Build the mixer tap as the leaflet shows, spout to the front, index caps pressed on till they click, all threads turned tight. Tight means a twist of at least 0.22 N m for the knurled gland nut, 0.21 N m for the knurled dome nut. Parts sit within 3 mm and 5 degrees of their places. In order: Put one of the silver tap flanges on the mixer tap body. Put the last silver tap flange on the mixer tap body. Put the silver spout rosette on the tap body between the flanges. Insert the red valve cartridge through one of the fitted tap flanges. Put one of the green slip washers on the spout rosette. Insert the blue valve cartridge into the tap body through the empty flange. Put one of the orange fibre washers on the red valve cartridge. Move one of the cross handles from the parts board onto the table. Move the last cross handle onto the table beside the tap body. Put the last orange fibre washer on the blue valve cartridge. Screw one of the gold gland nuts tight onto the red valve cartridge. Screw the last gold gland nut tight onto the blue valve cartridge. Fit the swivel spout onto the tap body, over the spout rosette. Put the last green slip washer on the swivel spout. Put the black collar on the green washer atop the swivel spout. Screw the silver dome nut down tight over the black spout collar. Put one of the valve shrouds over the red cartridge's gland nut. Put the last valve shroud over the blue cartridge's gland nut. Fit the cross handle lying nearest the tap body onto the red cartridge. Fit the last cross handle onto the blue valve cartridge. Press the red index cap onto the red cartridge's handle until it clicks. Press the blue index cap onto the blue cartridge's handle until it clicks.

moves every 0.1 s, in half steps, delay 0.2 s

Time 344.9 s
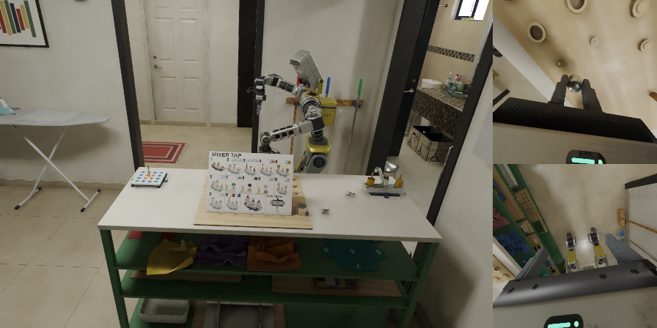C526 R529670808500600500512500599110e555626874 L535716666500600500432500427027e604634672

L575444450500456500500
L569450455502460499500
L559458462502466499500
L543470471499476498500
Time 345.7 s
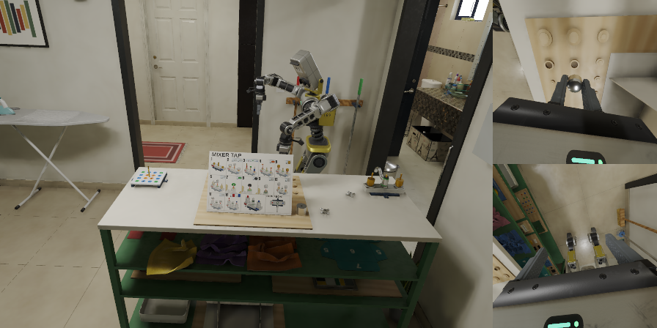C526 R529670808500600500512500599110e555626874 L560698649500600500475500403027e620614679

hold
B499500501
B494500508
B485500520
L503500498 B474499534
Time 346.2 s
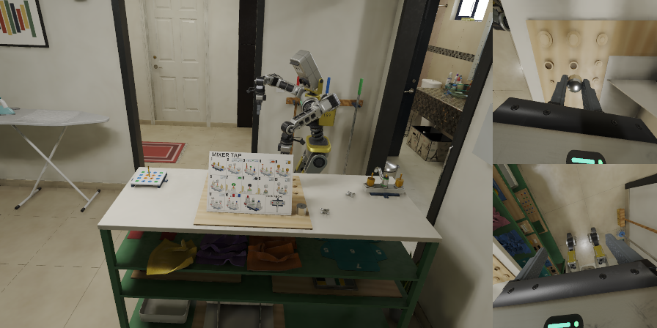C526 R529670807500600500511500599110e555626873 L561698649500600500475500403027e622614679

R505498496 B463498547
L504500499 B455498558
L504498499 B450497566
B446497571
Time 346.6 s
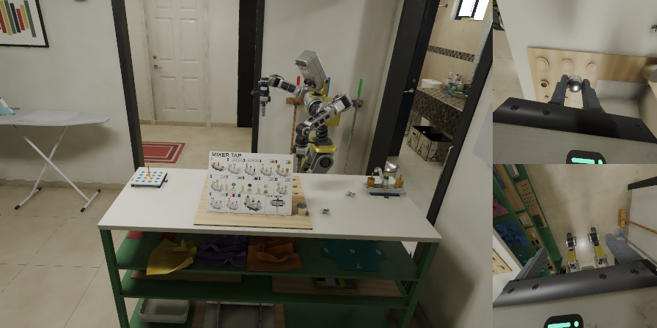C526 R541670795500600500500500600110e561626862 L591698641500600500487500401027e652614678

L503498500500498500500 B445496573
B446496572
R500500500 B449496568
B454497561
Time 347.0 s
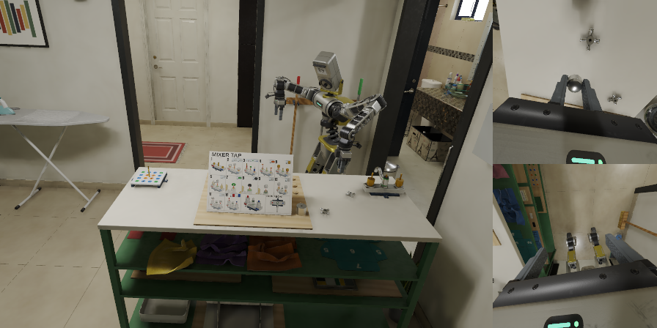C526 R568670775500600500478500598110e572626845 L650698636500600500509500400027e702614686

R498500501 B461498551
L496500501 B470499540
B480500526
R496502501 B491500512
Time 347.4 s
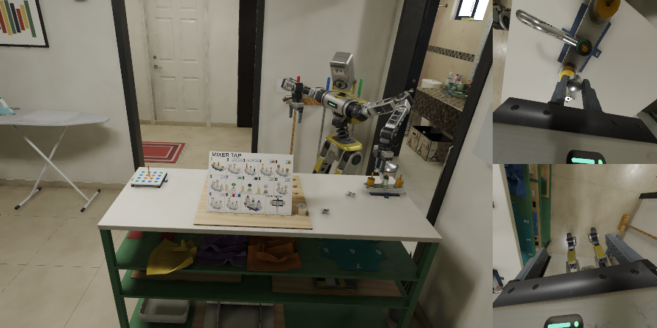C526 R594670764500600500460500592110e583626835 L701698643499600500528500404027e737614699

L494500499
R496502501 L494500499499502498500
hold
L500498500500500500500
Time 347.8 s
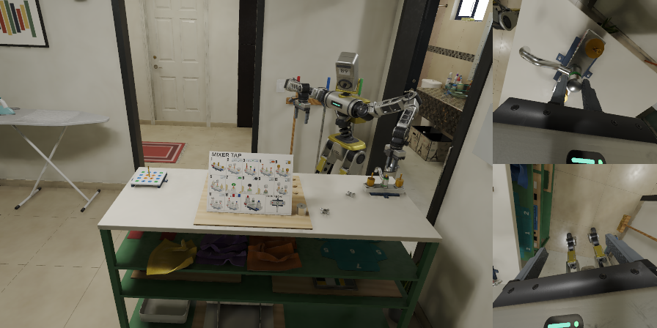C526 R596670763500600500458500591110e584626834 L705698644500600500529500404027e741614700

hold
hold
L503512500
L506522501
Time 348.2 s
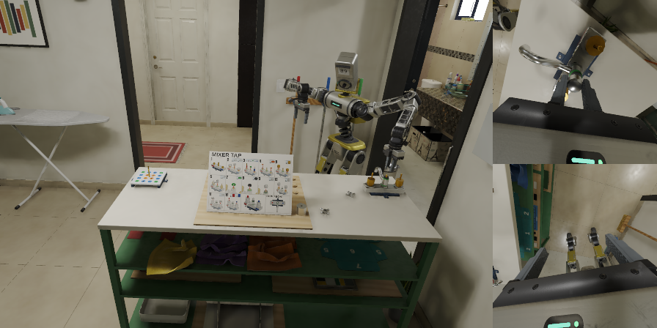C526 R597670763500600500458500591110e584626834 L705698644500600500529500404027e741614700

L504518502
hold
hold
hold
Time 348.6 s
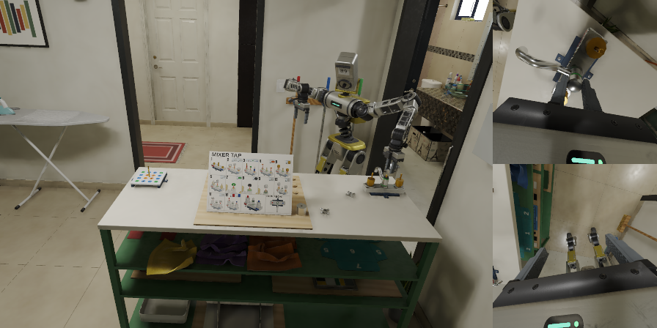C526 R597670763500600500458500591110e585626834 L706701644500600500529500404027e741615700

hold
hold
hold
hold
hold
L499500498
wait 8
L491504494
L482508489
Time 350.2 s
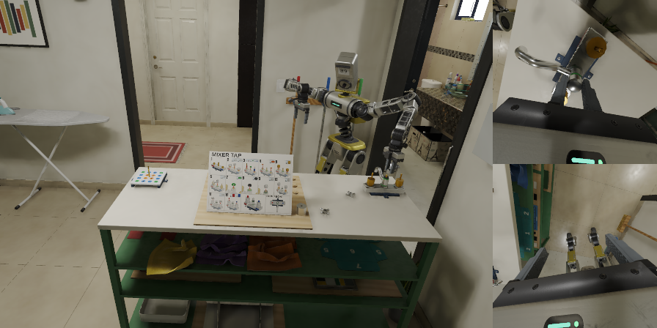C526 R597670763500600500458500591110e585626834 L706701644500600500529500404027e741615700

L483510490
L490510493
L495510496
L499510498
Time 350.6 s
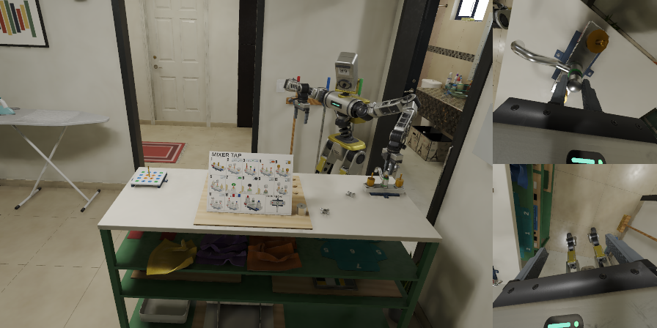C526 R597670763500600500458500591110e585626834 L703703643500600500529500404027e739618697

L500508500
hold
hold
hold
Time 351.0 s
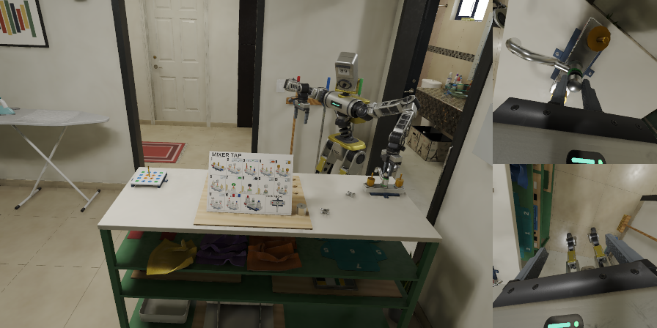C526 R597670763500600500458500591110e585626834 L703705642500600500529500404027e739618696

L500502500
L500506500
hold
hold
hold
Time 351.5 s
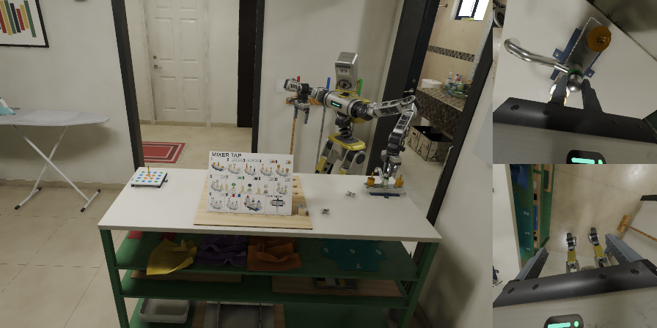C526 R597670763500600500458500591110e585626834 L703706642500600500529500404027e739619696

L500500500500526500500
L500500500500554500500
L500500500500578500500
L499500498500598500500
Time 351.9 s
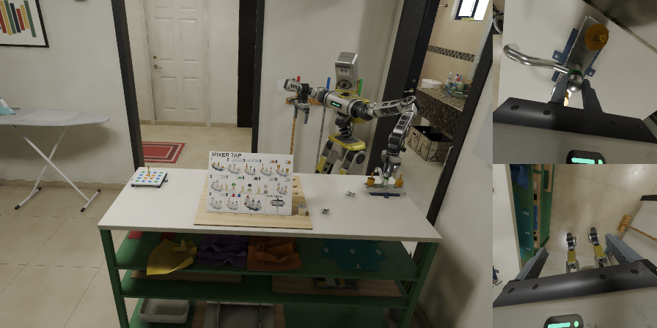C526 R597670763500600500458500591110e585626834 L703706642500600500510500400027e740620696

L499500498500606500500
L499500498500608500500
L499500498500610500500
L499500498500610500500
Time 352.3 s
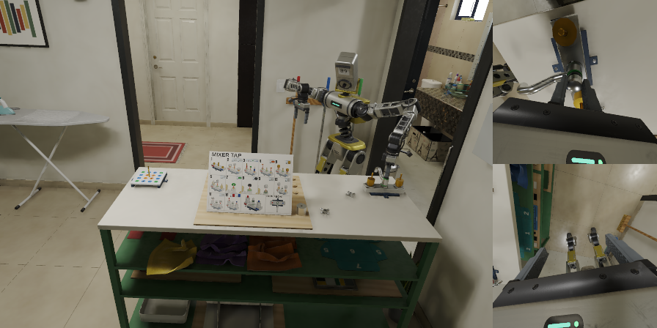C526 R597670763500600500458500591110e585626834 L703706642500600500438500421027e742623696

L499500498500608500500
L499500498500608500500
L499500498500608500500
L499500498500608500500
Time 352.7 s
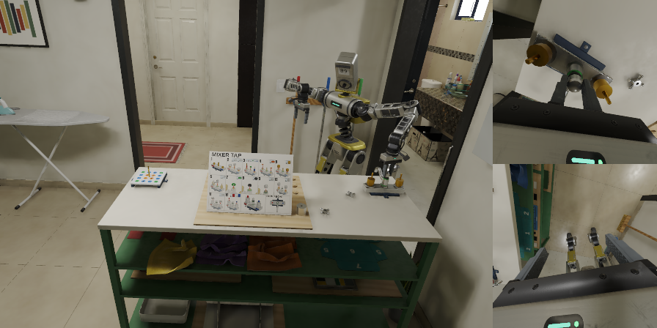C526 R597670763500600500458500591110e585626834 L703706642500600500400500492027e744626696

L499500498500608500500
L500500500500610500500
L500500500500610500500
L497500500500608500500
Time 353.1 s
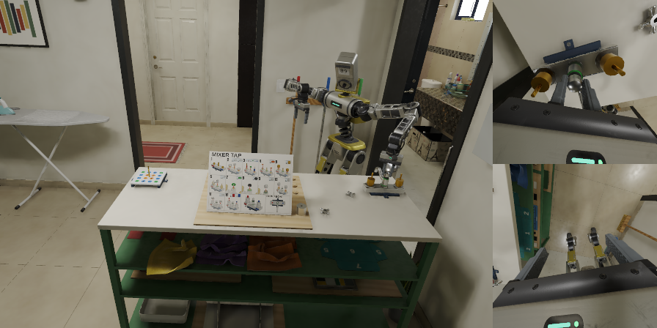C526 R597670763500600500458500591110e585626834 L703706642500600500426500567027e745628696

L497500500500608500500
L500500500500610500500
L500500500500610500500
L500500500500608500500
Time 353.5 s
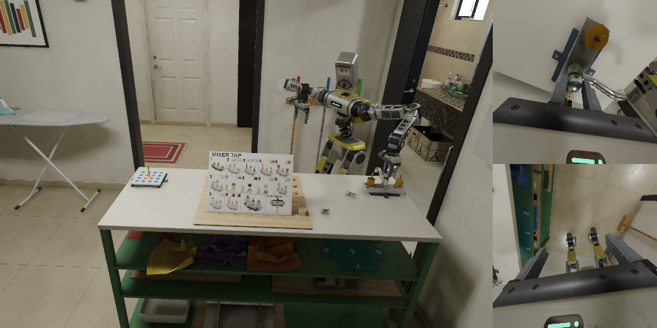C526 R597670763500600500458500591110e585626834 L703706642500600500509500600027e746630696

L498500501500608500500
L498500501500608500500
L498500501500610500500
L500500500500610500500
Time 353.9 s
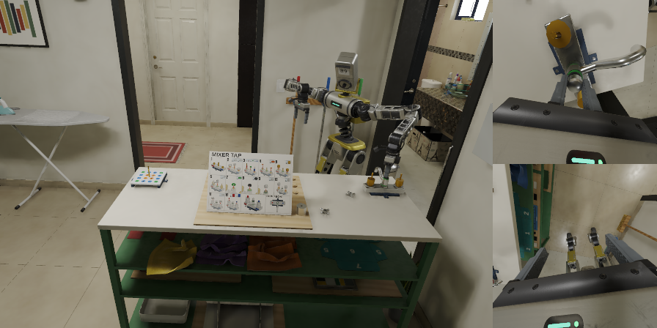C526 R597670763500600500458500591110e585626834 L703706642500600500578500562027e746631696

L500500500500608500500
L500500500500604500500
L500500500500588500500
L500500500500566500500
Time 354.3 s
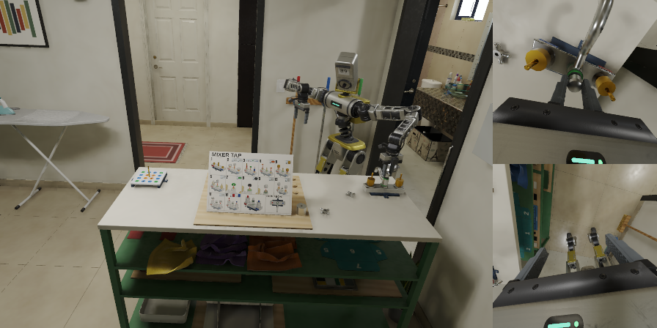C526 R597670763500600500458500591110e585626834 L703706642500600500599500489027e747633696

L500500500500538500500
hold
hold
hold
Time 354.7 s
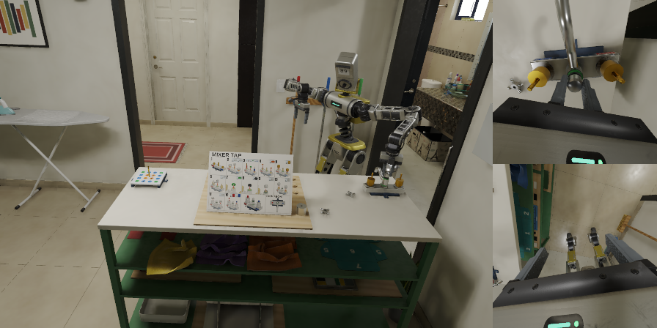C526 R597670763500600500458500591110e585626834 L703706642500600500594500466027e747633696

L500500500500500500510
hold
hold
L500500500
L500500500500484500500
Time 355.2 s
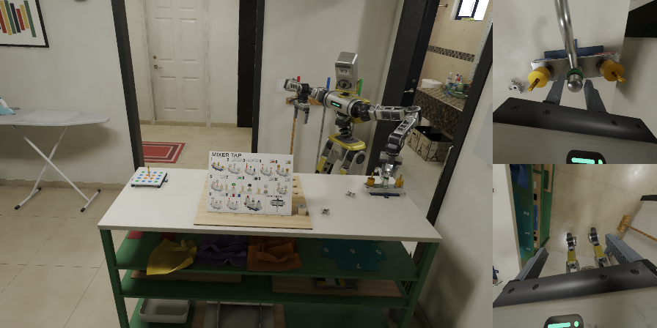C526 R597670763500600500458500591110e585626834 L703706642500600500594500465037e747633696

L500500500500460500500
L500500500500432500500
L500500500500406500500
L499500498500390500500
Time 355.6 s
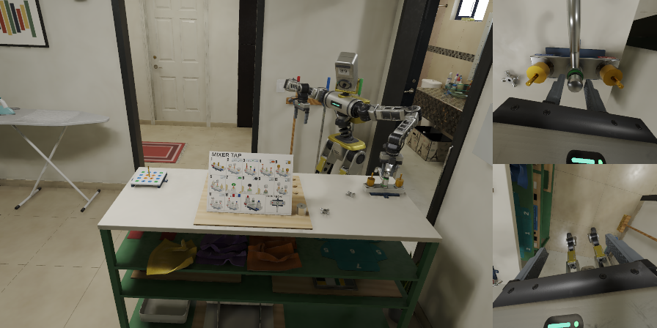C526 R597670763500600500458500591110e585626834 L703706642500600500600500503037e747633696

L499500498500386500500
L500500500500384500500
L500500500500384500500
L500500500500386500500
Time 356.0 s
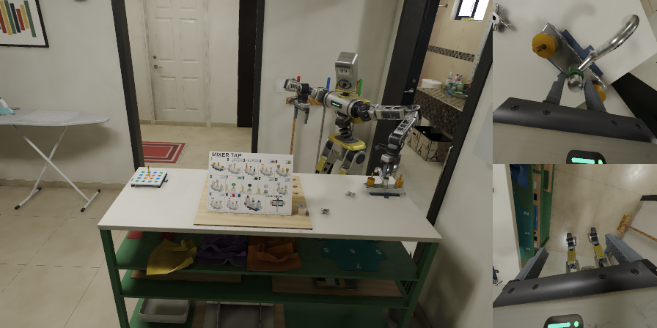C526 R597670763500600500458500591110e585626834 L703706642500600500563500578037e746631696

L500500500500386500500e500498500
L500500500500384500500
L500500500500384500500
L500500500500386500500
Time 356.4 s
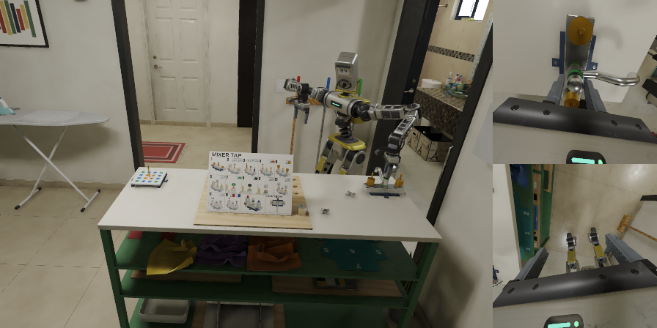C526 R597670763500600500458500591110e584625834 L703706642500600500493500600037e745630696

L500500500500386500500
L500500500500384500500
L500500500500384500500
L500498500500386500500
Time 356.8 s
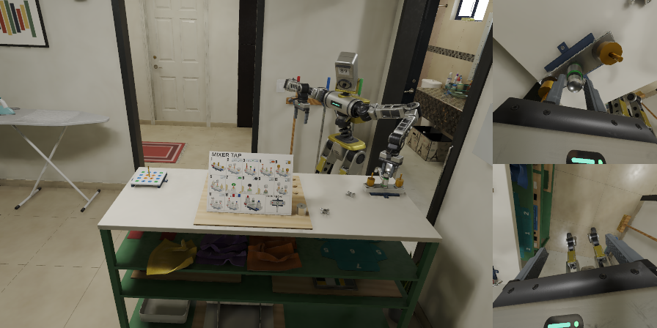C526 R597670763500600500458500591110e584626834 L703706642500600500419500559037e744627696

L500500500500386500500
L500500500500384500500
L500500500500384500500
L500500500500386500500
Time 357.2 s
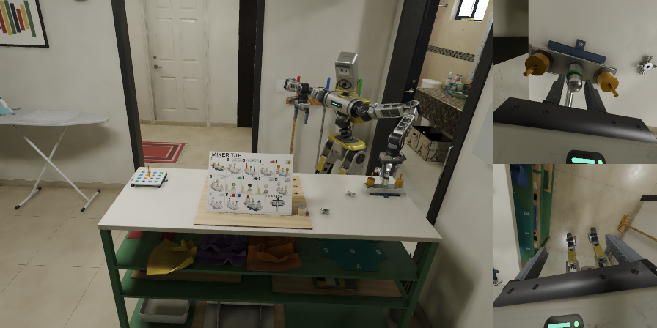C526 R597670763500600500458500591110e584626834 L703706642500600500403500477037e743625696

L500500500498386501500
L500500500498384501500
L500500500500384500500
L500500500500396500500
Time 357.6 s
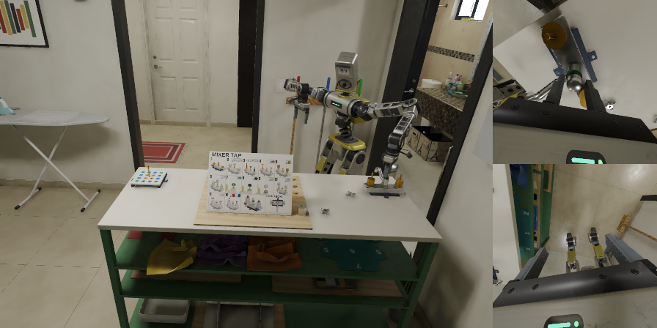C526 R597670763500600500458500591110e584626834 L703706642500600500465500406037e741622696

L500500500500418500500
L500500500500446500500
L500500500500476500500
hold
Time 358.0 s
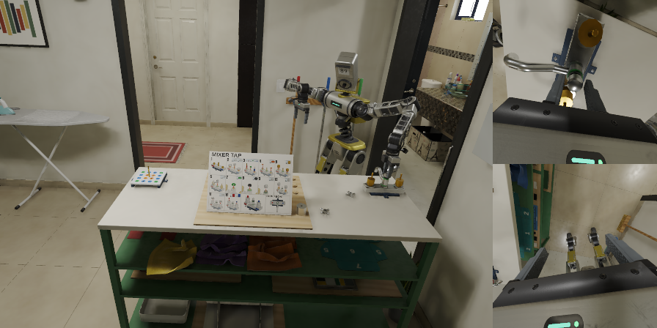C526 R597670763500600500458500591110e584626834 L703706642501600500517500401037e739620696

hold
hold
L500500500500500500478
hold
hold
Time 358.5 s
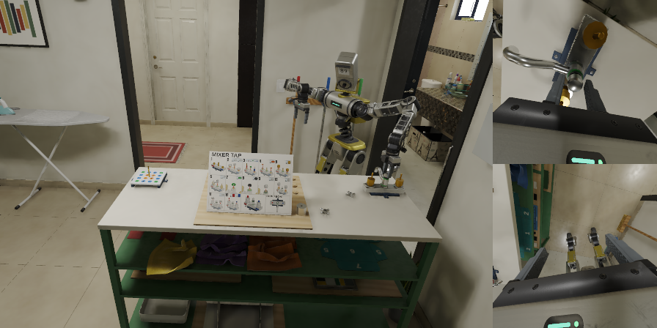C526 R597670763500600500458500591110e584626834 L703706642500600500518500402027e739620696

hold
L500500500500514500500
L500500500500540500500
L500500500500570500500
L500500500500596500500
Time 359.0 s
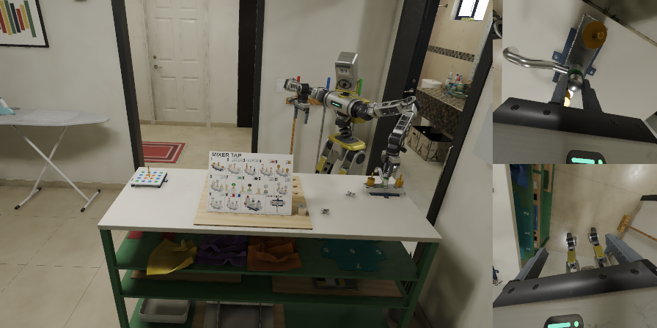C526 R597670763500600500458500591110e584626834 L703706642500600500510500400027e740620696

L500500500500610500500
L500500500500614500500
L500500500500616500500
L500500500500616500500
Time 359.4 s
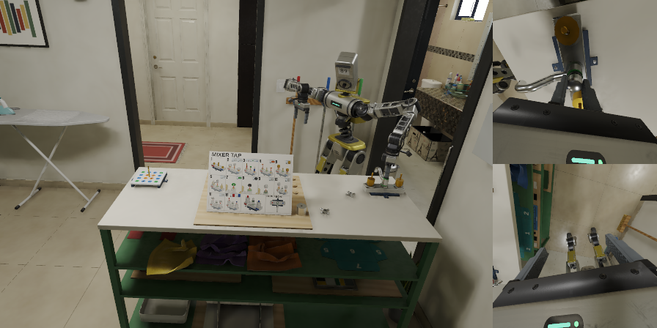C526 R597670763500600500458500591110e584626834 L703706642500600500433500426027e742623696

L499500498500614500500
L499500498500616500500
L499500498500616500500
L499500498500616500500
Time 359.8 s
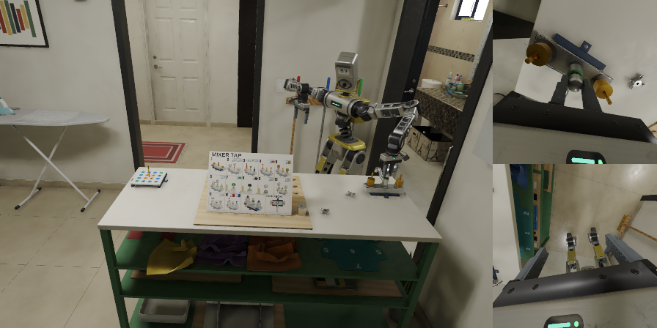C526 R597670763500600500458500591110e584626834 L703706642500600500400500493027e744626696

L499500498500616500500
L499500498500616500500
L499500498500614500500
L499500498500614500500
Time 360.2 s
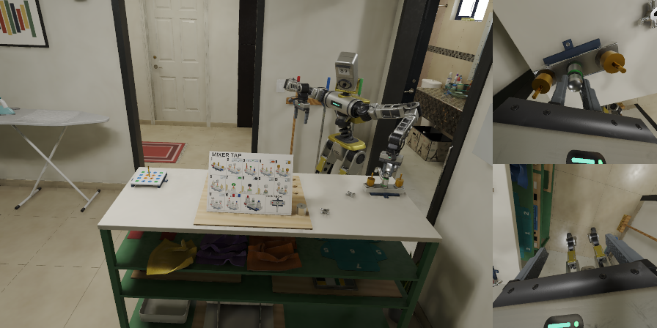C526 R597670763500600500458500591110e584626834 L703706642500600500438500579027e745628696

L497500500500616500500
L497500500500616500500
L497500500500616500500
L497500500500616500500
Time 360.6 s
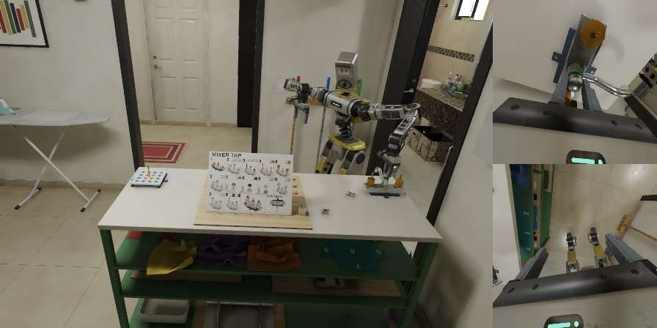C526 R597670763500600500458500591110e584626834 L703706642500600500509500600027e746630696

L498500501500616500500
L498500501500616500500
L498500501500616500500
L498500501500616500500
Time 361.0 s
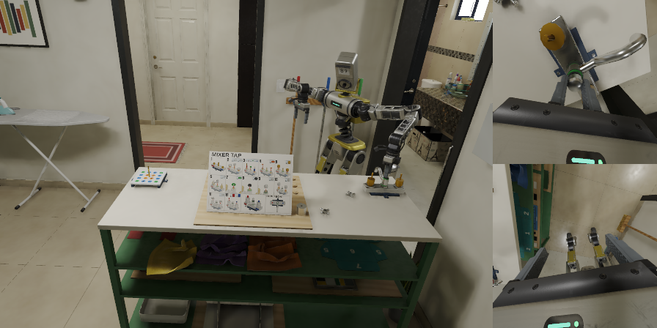C526 R597670763500600500458500591110e584626834 L703706642500600500588500548027e746632696

L498500501500604500500
L498500501500582500500
L498500501500554500500
L498500501500524500500
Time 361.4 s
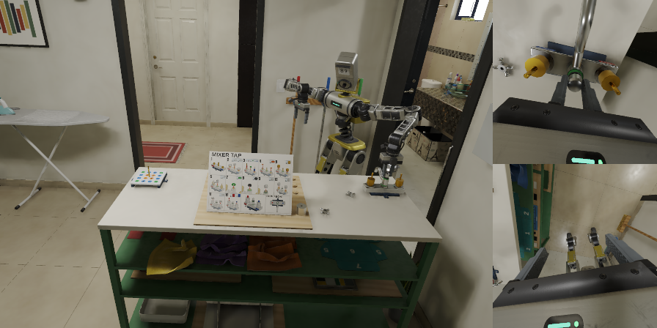C526 R597670763500600500458500591110e584626834 L703706642500600500598500481027e747633696

L500500500500506500500
hold
hold
L500500500500500500511
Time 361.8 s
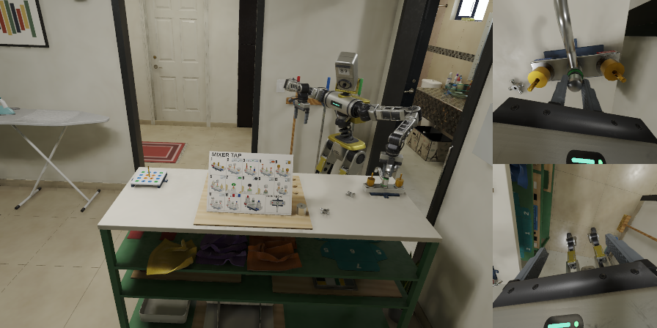C526 R597670763500600500458500591110e584626834 L703706642500600500593500464027e747633696

hold
hold
hold
L501500502500486500500
L501500502500460500500
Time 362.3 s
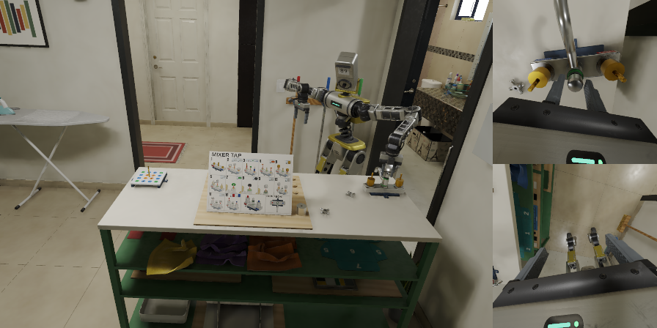C526 R597670763500600500458500591110e584626834 L703706642500600500593500464038e747633696

L500498500500430500500
L500500500500404500500
L500500500500390500500
L500500500500386500500e500500500
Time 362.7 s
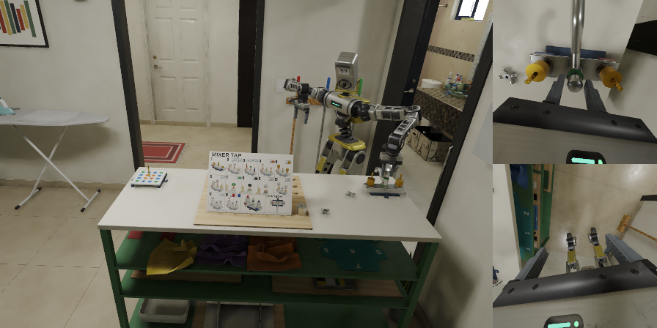C526 R597670763500600500458500591110e584626834 L703706642500600500600500502038e746632696

L500500500500386500500
L500500500500386500500
L500500500500384500500
L498500501500384500500
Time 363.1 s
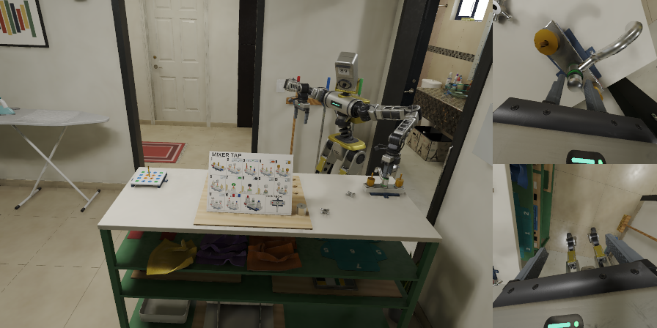C526 R597670763500600500458500591110e584626834 L703706642500600500564500576038e746631696

L500500500500386500500
L500500500500386500500
L500500500500384500500
L500500500500384500500
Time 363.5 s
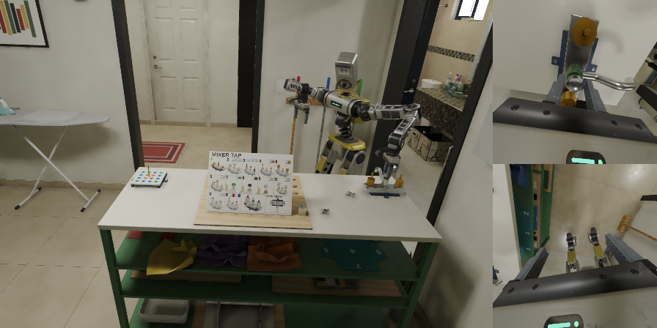C526 R597670763500600500458500591110e584626834 L703706642500600500473500596038e745629696

L500500500500386500500
L500500500500386500500
L500500500500384500500
L500500500500384500500
